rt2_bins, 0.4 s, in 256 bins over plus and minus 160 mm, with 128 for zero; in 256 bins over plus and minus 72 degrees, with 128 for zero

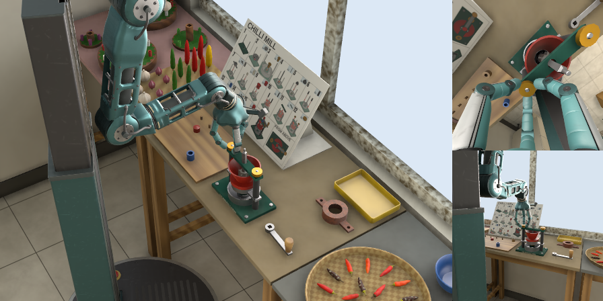R 314 87 162, 3 -8 -100, -77 -63 3, 26, tips 0 -22 152, 19 11 152, -18 10 152. Base. Camera 38 -1448 1590, 12 72 -68, 99 -17 0

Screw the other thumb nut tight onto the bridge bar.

0 128 128 128 127 134 186 203 128 126 128 129 129 128 127 129 128 128 128 128
